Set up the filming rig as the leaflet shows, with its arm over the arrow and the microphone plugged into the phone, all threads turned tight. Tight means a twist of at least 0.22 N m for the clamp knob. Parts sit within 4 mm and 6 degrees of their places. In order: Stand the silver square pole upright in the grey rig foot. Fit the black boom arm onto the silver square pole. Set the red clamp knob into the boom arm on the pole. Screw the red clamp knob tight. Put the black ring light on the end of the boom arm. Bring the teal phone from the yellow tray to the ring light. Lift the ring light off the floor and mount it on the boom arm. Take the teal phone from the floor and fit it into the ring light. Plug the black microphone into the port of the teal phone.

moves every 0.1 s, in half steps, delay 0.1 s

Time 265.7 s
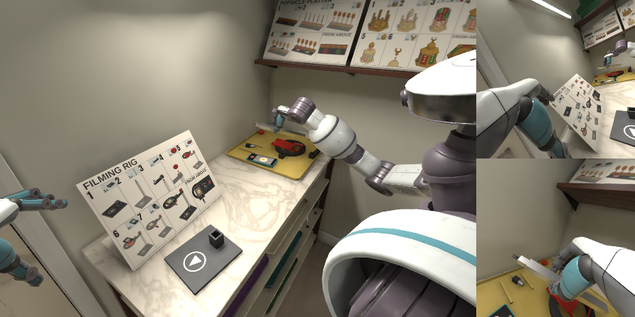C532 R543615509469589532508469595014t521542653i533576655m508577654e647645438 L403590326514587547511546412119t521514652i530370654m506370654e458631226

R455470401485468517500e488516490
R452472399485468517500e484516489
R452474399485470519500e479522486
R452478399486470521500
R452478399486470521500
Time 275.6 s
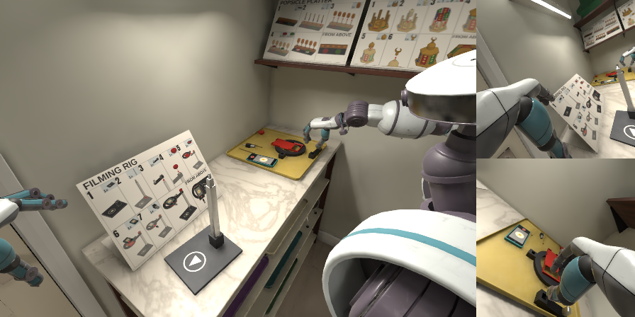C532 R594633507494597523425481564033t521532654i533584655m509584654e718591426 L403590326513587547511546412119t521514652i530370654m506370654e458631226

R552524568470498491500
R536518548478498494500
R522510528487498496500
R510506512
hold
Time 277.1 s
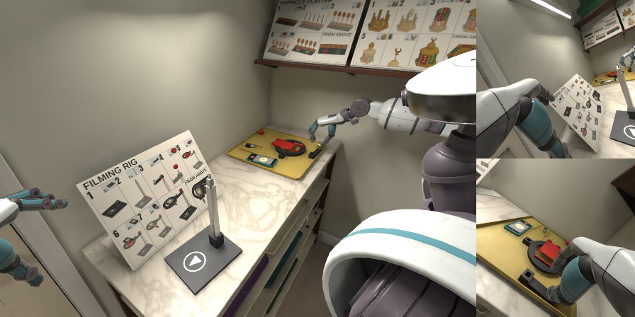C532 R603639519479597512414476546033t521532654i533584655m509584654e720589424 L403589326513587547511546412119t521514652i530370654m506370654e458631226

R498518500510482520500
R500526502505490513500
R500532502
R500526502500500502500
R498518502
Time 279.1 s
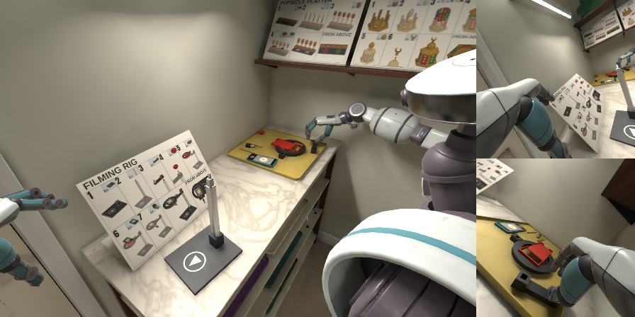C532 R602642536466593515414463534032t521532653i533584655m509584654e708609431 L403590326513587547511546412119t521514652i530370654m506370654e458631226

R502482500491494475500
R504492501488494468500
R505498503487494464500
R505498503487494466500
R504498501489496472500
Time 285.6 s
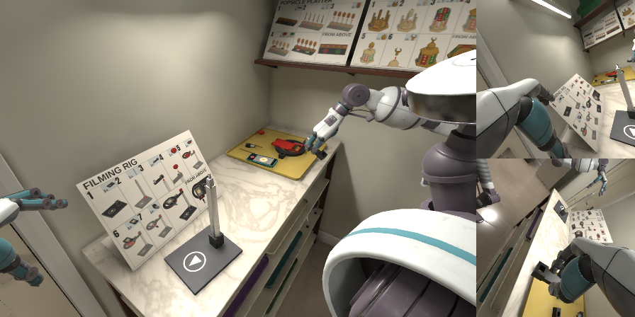C532 R578617461484591538423512438018t521540653i534577655m509578654e705598436 L403590326513587547511546412119t521514652i530370654m506370654e458631226

R434462409497470496500
R432462409498472498500e400534554
R430462410498472498500
R428462410498472498500
R428462412498472498500
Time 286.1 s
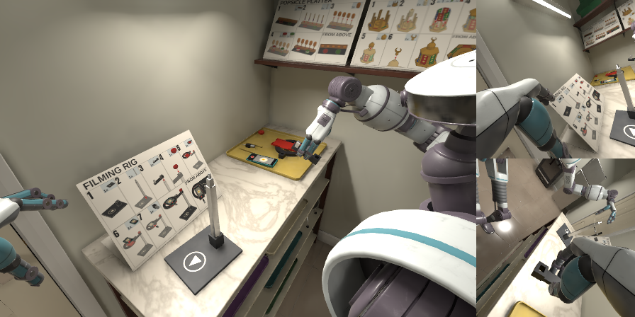C532 R560608437477592532442513420018t521540653i534577655m509578654e678607449 L403590326513587547511545412119t521514652i530370654m506370654e457631226

R429464414498472500500
R427466416498472500500
R425466417498472500500
R425464417498472500500
R423464417500470500500m499485493
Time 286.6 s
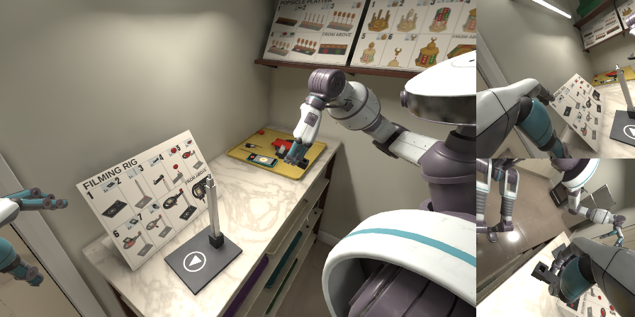C532 R541598413470592524464513408018t521540653i534577655m509578654e643609458 L403590326513587547511545412119t521514652i530370654m506370654e457631226

R422466419500470500500
R420468422500468500500e365476499
R418468424500468500500
R414466425500466498500
R413468427499464492500
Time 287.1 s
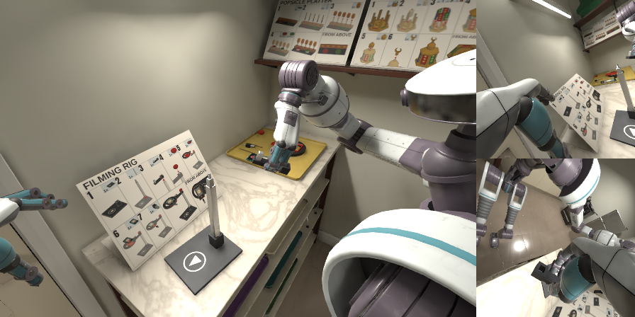C532 R519589392466593516492514401018t521540653i534577655m509578654e605602456 L403590326513587547511545412119t521514652i530370654m506370654e458631226

R409468430499462486500
R406468432501460484500e355442454
R403470437500456480500e371408455
R404474443501454475500e389376454
R408478454501452475500e398364444
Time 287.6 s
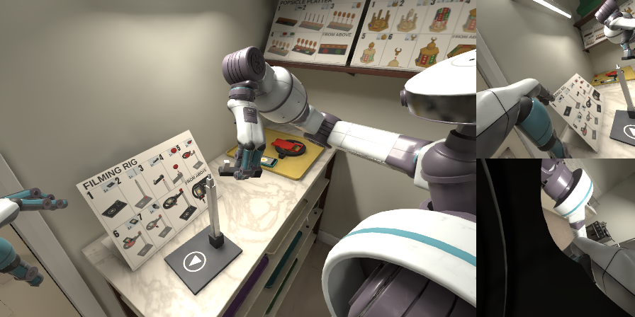C532 R495582374478597504531511406018t521539653i534577655m509578654e569582444 L403590326514587547511545412119t521514652i530370654m506370654e458631226

R410482464499450476500e401372429
R418488477499454476500e407390420
R428490485500462480500e422408419
R446496494500474488500e445440437
R465496498501484494500e463462456
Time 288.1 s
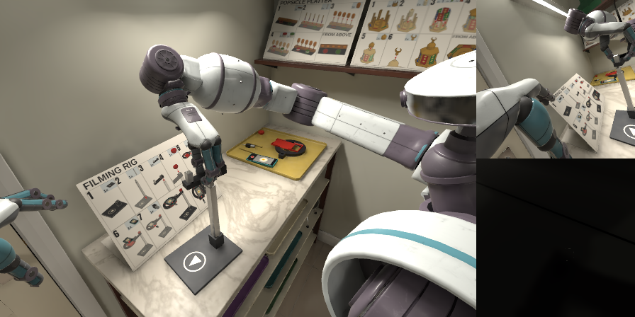C532 R475578366500600498567499426018t521539653i534577655m509578654e548556424 L403590326514587547511546412119t521514652i530370654m506370654e458631226

R486500503502492498500e481484477
Re493494493
hold
hold
hold
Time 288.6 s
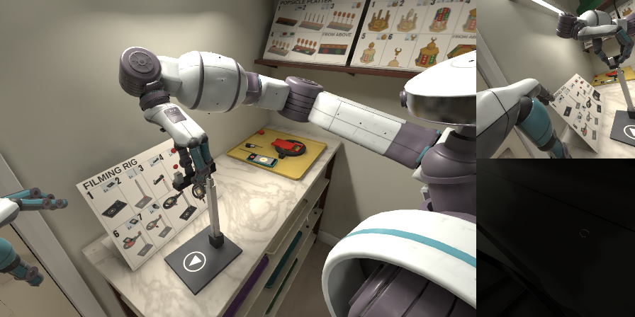C532 R472578366503600499571497429018t521539653i534577655m509578654e545554421 L403590326514587547511546412119t521514652i530370654m506370654e457632226

hold
hold
R500500500
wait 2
R500502502e502494502
R499506506500500502500e509486504
R500508510499500504500e510484512
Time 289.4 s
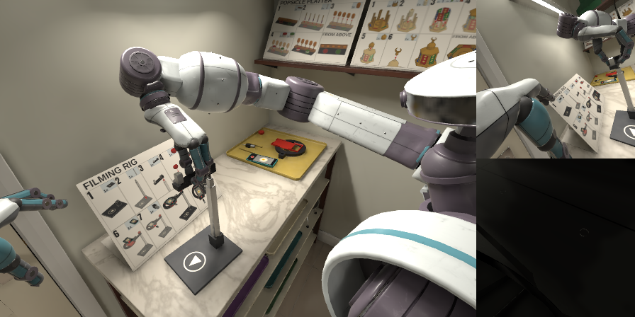C532 R472578366502600499571498429018t521539653i534577655m509578654e546552422 L403590326513587547511546412119t521514652i530370654m506370654e458631226

R502512512e512486510
R501516508498500502500e514488510
R499520504e509492506
R498522502e507496505
R500520500500500502500e509486504
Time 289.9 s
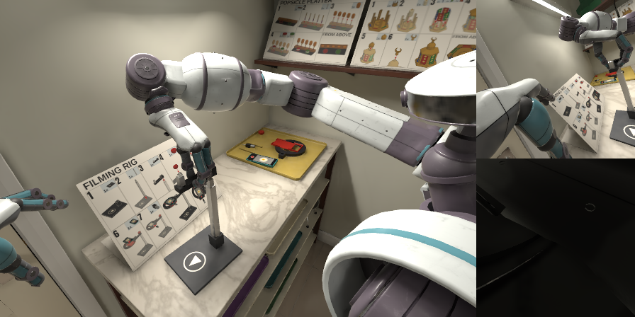C532 R472582368500600498571499429018t521539653i534577655m509578654e549549424 L403590326513587547511546412119t521514652i530370654m506370654e458631226

R502526500e507492505
R500514500e504488501
R500508500e502492500
hold
hold
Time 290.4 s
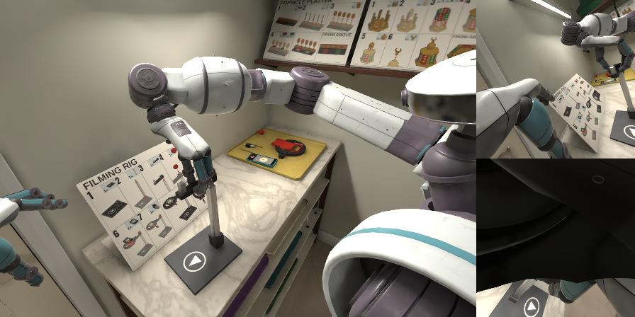C532 R472587368499600498571499429018t521539653i534577655m509578654e550547424 L403590326513587547511546412119t521514652i530370654m506370654e458632226

hold
hold
R500504500
R500508500
R500514500
R500518500
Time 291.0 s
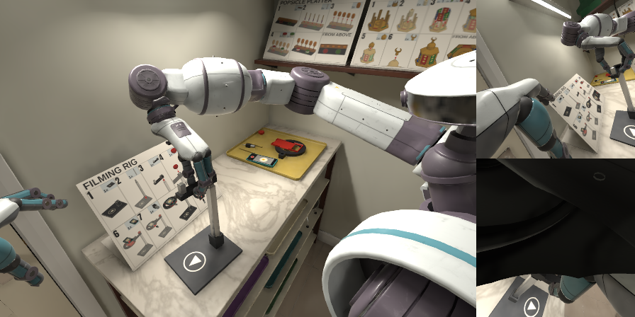C532 R472588368499600498571499429018t521539653i534577655m509578654e550549425 L403590326513587547511546412119t521514652i530370654m506370654e458631226

R500516500
R500512500t504524492i498486496m499488495
Rt501508498i499495499m500496499
Rt500499500i500501500m500501500
hold
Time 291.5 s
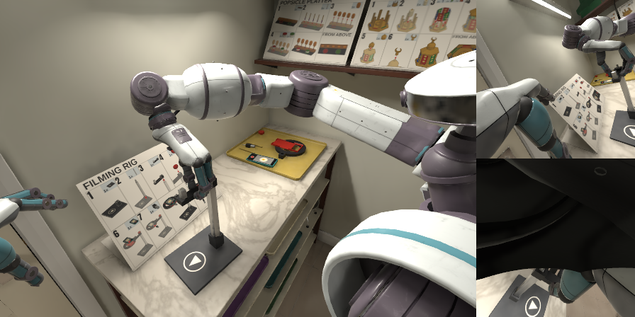C532 R472591368499600498571499429019t521539653i534578655m509578654e550550425 L403590326513587547511546412119t521514652i530370654m506370654e458631226

Ri500501500
Rt500500499i500501500m500501500
Rt500498500i500503500m500503500
Rt500493500i500508499m500507500
Rt501492500m500507500
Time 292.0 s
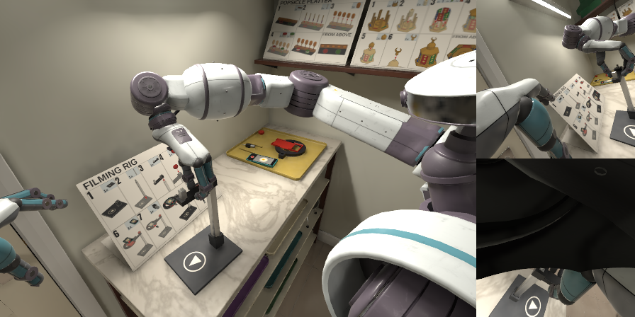C532 R472591368499600498571499429027t521535653i534582655m509583654e550550425 L403590326513587547511546412119t521514652i530370654m506370654e458631226

Rt501495500i500504499m500504500
Rm500501500
Rm500499500
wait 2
R500490500
R500478502500502500500e506482499
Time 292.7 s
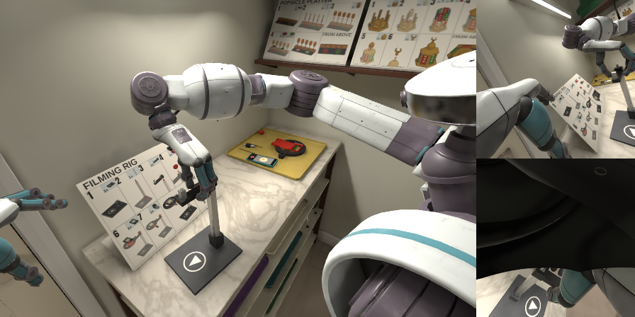C532 R472590368499600498571499429036t521530653i534586654m509586654e550550425 L403590326513587547511546412119t521514652i530370654m506370654e458631226

R503464507500510500500
R507456515500518498500t500498500i500502500m500502500
R511456524500532498500
R513460534500544498500t500498500m500503500e552474537
R514470540500554500500t500497500i500502500m500503500e566474547
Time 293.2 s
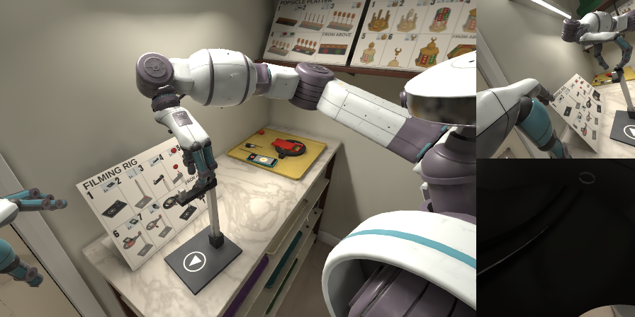C532 R473580373500600498553499415040t521528653i534588654m509588654e557544430 L403590326514587547511546412119t521514652i530370654m506370654e458632226

R516476542500558500500m500502500e572478549
R518482541500560498500e581482550
R518482541500562498500e584478547
R519486545498562500500e588482546
R520488551498562500500e591478542
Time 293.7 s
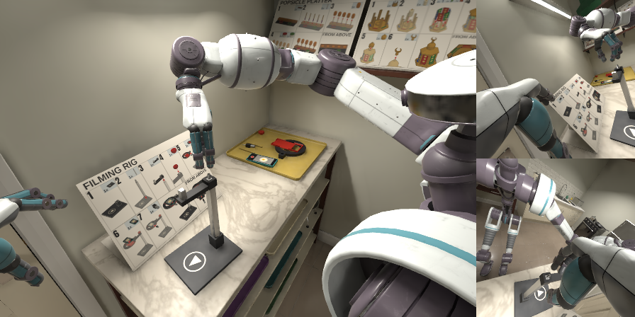C532 R478575384500600499501499400044t521526653i534590654m509590654e577538442 L403590326513587547511546412119t521514652i530370654m506370654e458631226

R523488557500562500500e595478537
R526488560500560500500e600474532
R526490564500560500500e599472526
R527492568500562500500e599468520
R530494572500562500500e601472515
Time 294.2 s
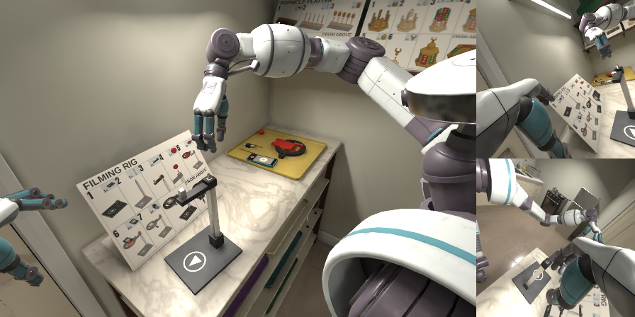C532 R484572400500600500448500415044t521526653i534590654m509590654e602530450 L403590326513587547511546412119t521514652i530370654m506370654e458631226

R533494577500560500500e599468508
R534498583500560500500e598466502
R535498587502560502500e593464497
R538500591502560502500e590464491
R540502594502560500500e582480495
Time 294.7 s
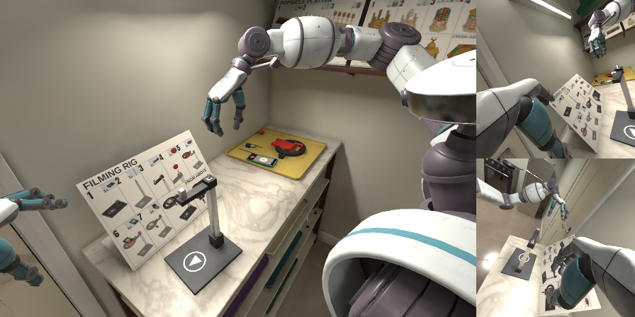C532 R493571422500600500410499456044t521526653i534590654m509590654e626521450 L403590326513587547511546412119t521514652i530370654m506370654e458631226

R543506598502560500500e575500500
R542508602502560500500e568514505
R543510606502562500500e562520506
R545512608502562500500e556518504
R545514608502560500500e548526507
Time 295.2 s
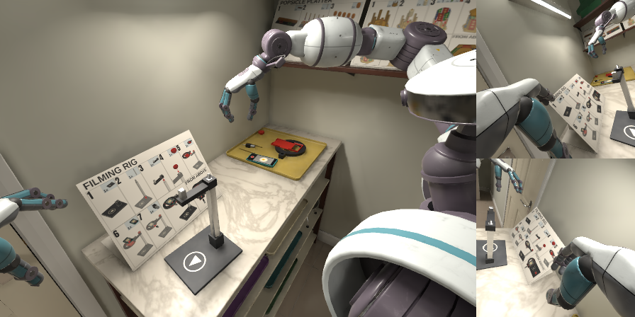C532 R504573449499600499401499511044t521526653i534590654m509590654e644524451 L403590326513587547511546412119t521514652i530370654m506370654e458632226

R545516608504558499500e540526507
R545518609504558499500e530506498
R546524611504558497500e523494494
R543522610504558497500e515514503
R543526610504558499500e508524509
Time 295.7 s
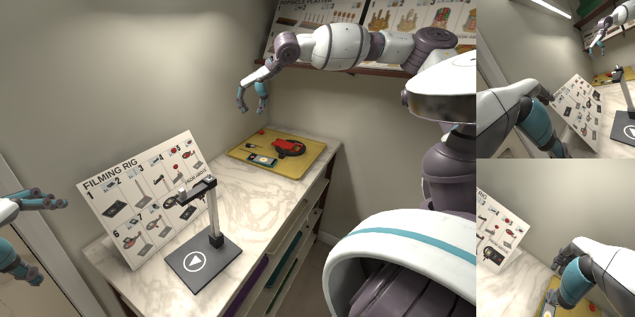C532 R516578478499600500420499560044t521526653i534590654m509590654e652528452 L403590326513587547511546412119t521514652i530370654m506370654e458631226

R545530609502558500500
R545530609502558498500
R543534606504560497500
R540534604504560497500e476502504
R542538604504556497500e471502506
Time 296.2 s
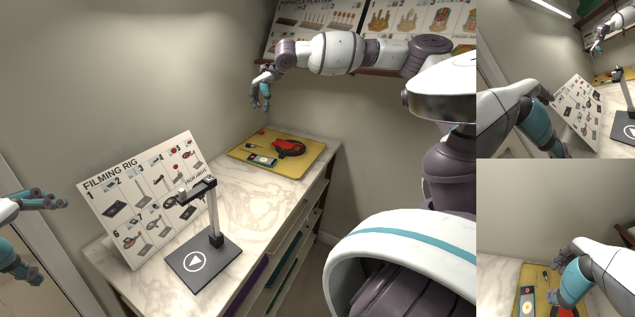C532 R527586506499600500462499592044t521526653i534590654m509590654e650532454 L403590326513587547511546412119t521514652i530370654m506370654e458631226

R543542606504552497500e469504506
R542546604502546500500e471516510
R542548604502538500500e470522512
R542552602502528498500e472530513
R541554600504518497500e478532512
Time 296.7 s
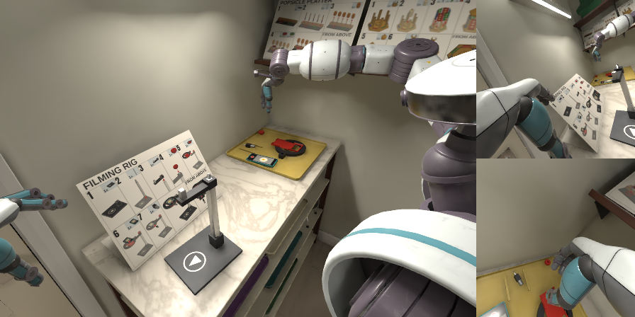C532 R538597534499600501499499600044t521526653i534590654m509590654e643536456 L403590326513587547511546412119t521514652i530370654m506370654e458631226

R539560596504510499500e482538514
R538564595e484540513
R538570591
R537576587
R534584581
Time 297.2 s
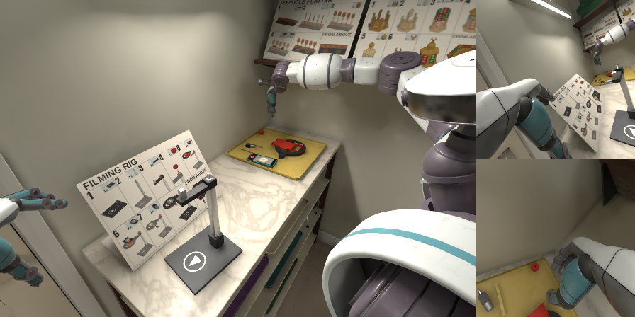C532 R548614558499600501504499600044t521526653i534590654m509590654e638548460 L403590326513587547511546412119t521514652i530370654m506370654e458631226

R530588574e468554514
R523584559e471546510
R519574545502500500500
R514558530
R507538517
